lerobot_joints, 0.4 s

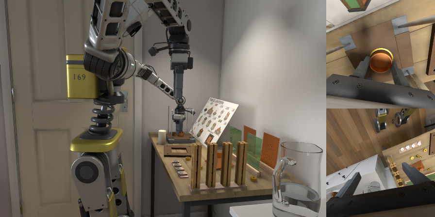R joints -22 133 43 135 -52 71 -117, 284 -189 1143, 0 0 -100, 0 100 0, 110. L joints 80 79 -118 81 -85 53 -22, 351 526 835, -1 0 -100, -39 -92 1, 56. Torso joints 485. Base. Camera 232 -939 1199, 1 99 -14, 100 0 2
{"right_j1.pos": -22.1, "right_j2.pos": 133.4, "right_j3.pos": 43.2, "right_j4.pos": 134.9, "right_j5.pos": -52.1, "right_j6.pos": 71.4, "right_j7.pos": -116.8, "right_grip.pos": 100, "left_j1.pos": 80.0, "left_j2.pos": 78.9, "left_j3.pos": -117.7, "left_j4.pos": 81.0, "left_j5.pos": -85.3, "left_j6.pos": 53.0, "left_j7.pos": -22.2, "left_grip.pos": 51, "t1.pos": 485.2, "forward.pos": 0.0, "left.pos": 0.0, "turn_left.pos": 0.0}

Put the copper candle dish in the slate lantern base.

{"right_j1.pos": -22.1, "right_j2.pos": 133.4, "right_j3.pos": 43.2, "right_j4.pos": 134.9, "right_j5.pos": -52.1, "right_j6.pos": 71.4, "right_j7.pos": -116.8, "right_grip.pos": 100, "left_j1.pos": 79.1, "left_j2.pos": 78.4, "left_j3.pos": -117.8, "left_j4.pos": 80.4, "left_j5.pos": -84.7, "left_j6.pos": 51.8, "left_j7.pos": -22.6, "left_grip.pos": 45, "t1.pos": 485.2, "forward.pos": 0.0, "left.pos": -0.2, "turn_left.pos": 0.0}
